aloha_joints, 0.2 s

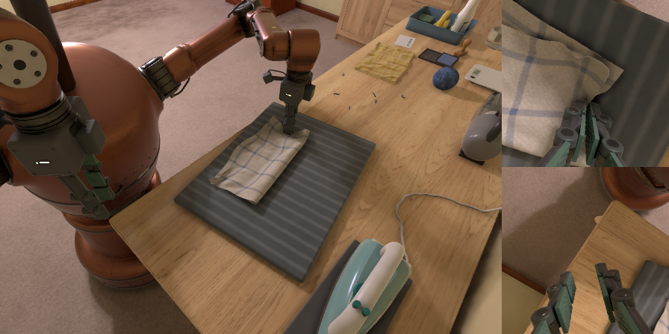R joints 137 66 -57 118 136 -107 47, 492 -99 980, 0 0 -100, -75 66 0, 29. L joints -33 101 75 126 112 -99 56, 494 458 799, 0 0 -100, -25 97 0, 2. Torso joints 83. Camera 857 -129 1392, -43 49 -76, 73 68 3
[-0.575, 1.757, 1.309, 2.204, 1.963, -1.731, 0.976, 0.02, 2.393, 1.153, -0.987, 2.062, 2.380, -1.867, 0.819, 0.21, 0.083]

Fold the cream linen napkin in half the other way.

[-0.576, 1.759, 1.304, 2.208, 1.962, -1.724, 0.978, 0.00, 2.393, 1.153, -0.987, 2.061, 2.380, -1.868, 0.819, 0.21, 0.083]
